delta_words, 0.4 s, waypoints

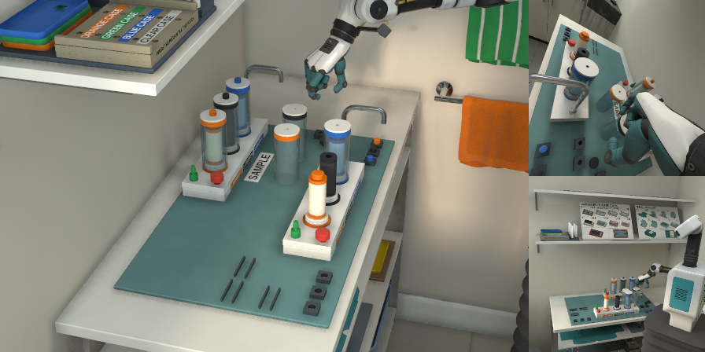R 137 894 1855, -1 100 0, -76 -1 -65, 29, tips 16 17 107, 16 78 107, 6 44 74, -10 40 66, -21 39 59. Base. Camera 1889, 0 51 86, 100 1 0

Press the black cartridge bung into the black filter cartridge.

R right 2 down 62 away 60 ccw 2 open 1t500499500m500500500r500500500l500500499 B500500500
